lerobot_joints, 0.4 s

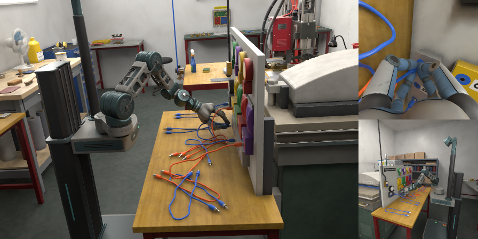R joints 58 -113 50 103 47 -7 85, 627 121 876, 84 -6 -54, 40 -61 68, 8, tips 0 -18 154, 6 0 157, 0 9 157, -20 0 155. Torso joints 580. Base. Camera 522 -1462 1522, -8 93 -36, 100 6 -7
{"j1.pos": 57.8, "j2.pos": -112.7, "j3.pos": 49.7, "j4.pos": 102.5, "j5.pos": 46.7, "j6.pos": -7.1, "j7.pos": 85.4, "grip.pos": 5, "thumb_x.pos": 0.0, "thumb_y.pos": -17.9, "thumb_z.pos": 154.4, "index_x.pos": 6.1, "index_y.pos": 0.0, "index_z.pos": 157.3, "middle_x.pos": 0.0, "middle_y.pos": 9.1, "middle_z.pos": 157.2, "ring_x.pos": -19.9, "ring_y.pos": 0.0, "ring_z.pos": 155.0, "t1.pos": 579.8, "forward.pos": 0.0, "left.pos": 0.0, "turn_left.pos": 0.0}

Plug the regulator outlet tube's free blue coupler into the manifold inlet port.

{"j1.pos": 57.3, "j2.pos": -111.4, "j3.pos": 50.2, "j4.pos": 101.6, "j5.pos": 46.3, "j6.pos": -7.4, "j7.pos": 84.6, "grip.pos": 0, "thumb_x.pos": -0.5, "thumb_y.pos": 14.2, "thumb_z.pos": 131.8, "index_x.pos": -44.6, "index_y.pos": 0.0, "index_z.pos": 96.5, "middle_x.pos": 0.0, "middle_y.pos": -41.7, "middle_z.pos": 99.2, "ring_x.pos": 30.0, "ring_y.pos": 2.0, "ring_z.pos": 105.1, "t1.pos": 579.7, "forward.pos": -0.1, "left.pos": 0.0, "turn_left.pos": 0.0}
